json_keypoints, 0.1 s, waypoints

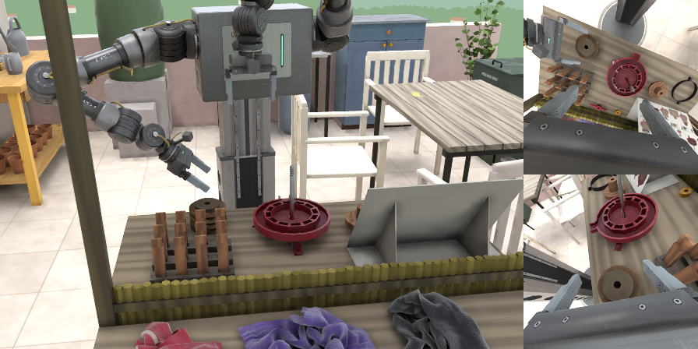R 254 -198 169, 6 73 -68, 98 -16 -8, 110. L 311 -61 425, 0 0 -100, 0 100 0, 110. Base. Camera 1662 -349 802, -89 21 -41, 23 97 -2
{"right": {"points": [246.1, -285.9, 251.0, 189.7, -187.8, 174.7, 317.6, -208.9, 163.9]}, "left": {"points": [311.0, -61.2, 545.0, 310.9, 3.9, 425.1, 311.0, -126.1, 425.0]}, "base": [0.0, 0.0, 0.000]}

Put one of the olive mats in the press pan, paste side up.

{"right": {"points": [244.6, -281.0, 251.2, 185.9, -188.4, 170.0, 315.5, -198.7, 168.6]}, "left": {"points": [311.2, -60.8, 544.9, 311.2, 4.3, 425.0, 311.3, -125.7, 424.9]}}
